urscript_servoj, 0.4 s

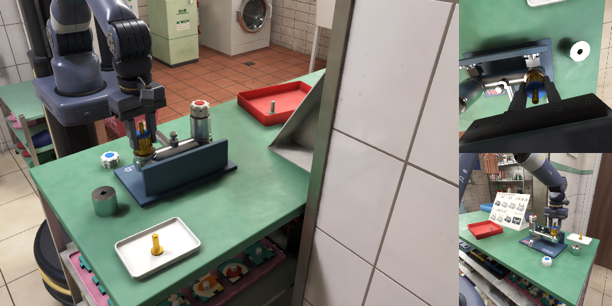R joints 5 45 70 0 65 170, 588 -46 119, 0 0 -100, 8 -100 0, 35. Torso joints 525. Base. Camera 1280 -358 552, -66 53 -54, 63 78 1
servoj([0.0885, 0.7827, 1.2182, -0.0001, 1.1373, 2.9738])
rq_move(174)
set_torso([0.525])
set_base([0.000, 0.000, 0.0000])

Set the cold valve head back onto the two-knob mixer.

servoj([0.0937, 0.7836, 1.2186, 0.0125, 1.1360, 2.9634])
rq_move(148)
set_base([0.000, 0.000, -0.0001])
